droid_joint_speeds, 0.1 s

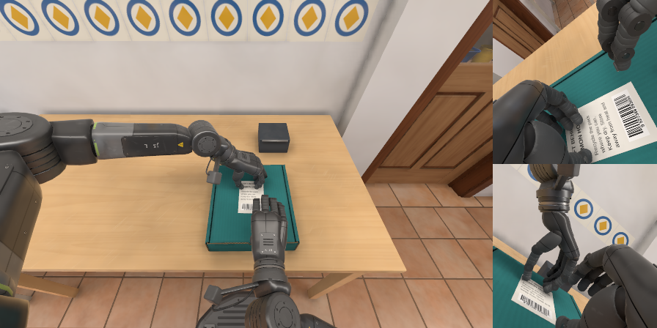R joints 0 17 -67 135 -72 -77 59, 327 -32 117, 75 -3 -67, 67 -1 75, 41, tips 15 19 124, 21 75 125, 4 75 125, -13 74 122, -28 77 110. L joints 92 29 -105 98 -80 38 159, 442 -9 82, 1 -2 -100, -13 99 -2, 31, tips 14 -23 125, 21 -69 125, 4 -70 126, -13 -70 122, -27 -72 109. Torso joints 285. Base. Head 0 46. Camera 94 1 573, 66 0 -75, 0 -100 0

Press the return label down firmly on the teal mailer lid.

[-0.07, 0.04, 0.22, 0.07, -0.17, -0.17, 0.00, 0.25, 0.000, -0.051, 0.000, 0.000, 0.061, 0.001, 0.000, 0.071, 0.000, 0.000, 0.060, 0.000, 0.003, 0.027, -0.010, 0.07, 0.01, -0.06, 0.10, -0.19, -0.09, 0.17, 0.68, 0.007, -0.012, 0.001, 0.000, 0.000, 0.000, 0.000, 0.000, 0.000, 0.000, 0.000, 0.000, 0.000, 0.000, 0.000, 0.000, 0.000, 0.000, 0.00, 0.00, 0.00]
